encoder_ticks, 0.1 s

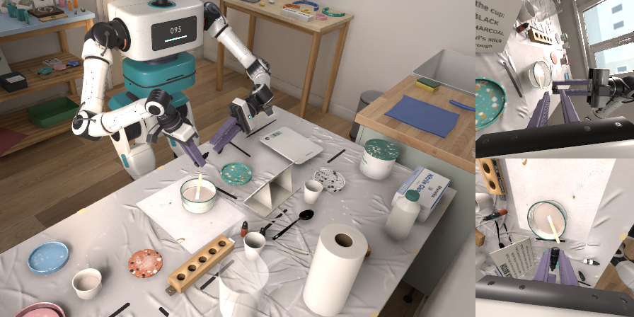R joints 36 34 -19 103 -117 99 123, 511 -191 126, 23 42 -88, -97 5 -23, 19. L joints 50 20 -55 84 -85 51 -147, 508 -115 157, 6 -91 -42, -9 -42 90, 26. Torso joints 337. Base. Camera 1276 -855 903, -53 60 -60, 70 71 8
2454,2431,1830,3224,716,3169,3452,19,2615,2273,1421,3008,1085,2633,380,26,337,0,0,2048

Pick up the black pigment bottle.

2454,2431,1830,3224,716,3170,3452,13,2614,2268,1421,3002,1086,2634,365,26,337,0,0,2048
